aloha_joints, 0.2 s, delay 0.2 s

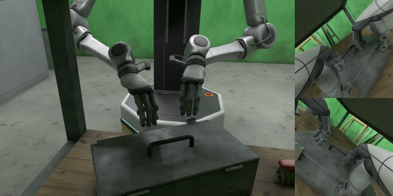R joints 22 31 -68 92 -20 -31 66, 559 -29 156, 28 19 -94, 78 53 34, 53, tips 13 16 134, 25 85 135, 6 86 135, -11 86 131. L joints 2 22 -55 102 -40 -58 74, 495 85 168, 34 -1 -94, -94 3 -34, 53, tips 13 -16 134, 25 -85 136, 6 -85 135, -11 -86 131. Torso joints 487. Camera 1163 96 506, -89 -18 -41, -19 98 -1
[0.034, 0.380, -0.965, 1.781, -0.695, -1.011, 1.285, 0.51, 0.013, -0.016, 0.134, 0.025, -0.085, 0.136, 0.006, -0.085, 0.135, -0.011, -0.086, 0.131, 0.388, 0.547, -1.181, 1.612, -0.348, -0.540, 1.151, 0.51, 0.013, 0.016, 0.134, 0.025, 0.085, 0.135, 0.006, 0.086, 0.135, -0.011, 0.086, 0.131, 0.487]

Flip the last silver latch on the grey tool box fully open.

[-0.037, 0.326, -0.928, 1.703, -0.821, -1.051, 1.405, 0.51, 0.012, -0.016, 0.134, 0.025, -0.085, 0.136, 0.006, -0.085, 0.136, -0.011, -0.086, 0.131, 0.398, 0.452, -1.177, 1.429, -0.381, -0.395, 1.136, 0.50, 0.012, 0.016, 0.134, 0.025, 0.085, 0.135, 0.006, 0.085, 0.136, -0.011, 0.086, 0.131, 0.487]
